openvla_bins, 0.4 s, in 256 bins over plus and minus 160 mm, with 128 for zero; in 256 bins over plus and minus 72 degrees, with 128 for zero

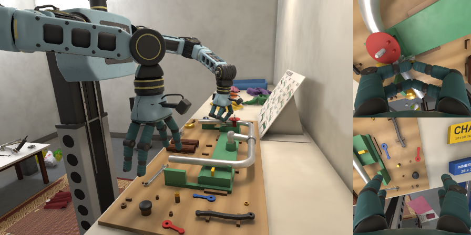R -47 80 476, 5 96 27, -54 25 -80, 112, tips 19 -66 131, 19 66 131, -19 66 131, -19 -66 131. L 196 20 983, -3 94 34, -68 23 -69, 0, tips 19 8 109, 19 -8 109, -19 -6 108, -19 6 107. Base. Camera 364, -6 -96 -26

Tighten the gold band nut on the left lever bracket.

128 128 128 128 128 128 255 128 128 128 128 128 128 128 128 128 128 128 128 128 128 128 128 129 128 0 128 128 128 128 128 128 128 128 128 128 128 128 128 128 128
